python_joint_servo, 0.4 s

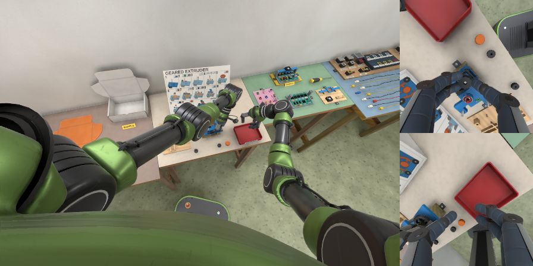R joints 4 22 65 52 -82 93, 626 -149 131, 5 21 -98, -22 -95 -21, 33, tips 0 -26 146, 12 24 147, -12 24 147. L joints -23 47 23 2 -108 5, 584 1 116, 3 0 -100, -95 33 -3, 15, tips 0 16 144, 12 -15 145, -12 -16 146. Torso joints 829. Base. Head 13 63. Camera 97 12 964, 44 10 -89, 22 -98 0
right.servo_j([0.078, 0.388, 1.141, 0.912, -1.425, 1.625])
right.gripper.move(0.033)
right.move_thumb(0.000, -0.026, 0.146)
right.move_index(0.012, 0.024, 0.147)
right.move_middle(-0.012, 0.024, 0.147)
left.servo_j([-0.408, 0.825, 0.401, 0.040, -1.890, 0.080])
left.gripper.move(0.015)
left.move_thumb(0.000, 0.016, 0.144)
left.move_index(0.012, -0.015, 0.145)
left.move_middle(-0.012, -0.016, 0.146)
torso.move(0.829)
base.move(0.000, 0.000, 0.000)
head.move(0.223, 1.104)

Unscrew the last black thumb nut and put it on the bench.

right.servo_j([0.078, 0.387, 1.144, 0.911, -1.426, 1.627])
right.move_middle(-0.012, 0.024, 0.146)
left.servo_j([-0.314, 0.613, 0.794, 0.563, -1.770, 1.017])
left.gripper.move(0.000)
left.move_thumb(0.000, 0.002, 0.139)
left.move_index(0.012, -0.006, 0.142)
left.move_middle(-0.012, -0.005, 0.142)
